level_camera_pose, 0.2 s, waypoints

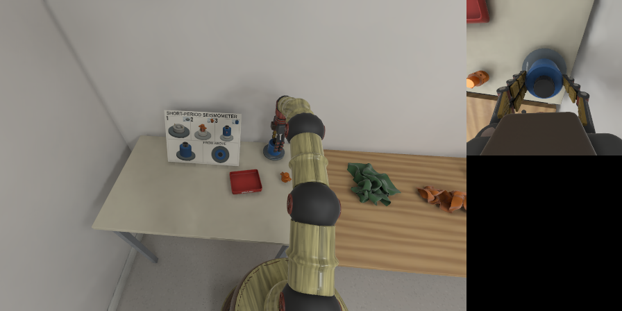R 249 862 814, 0 100 0, -13 0 99, 79. Base. Camera 943, 0 77 64, 100 0 0
R562715454500600500487500599079 B500500500

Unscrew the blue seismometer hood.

R562716453500600500449500586093
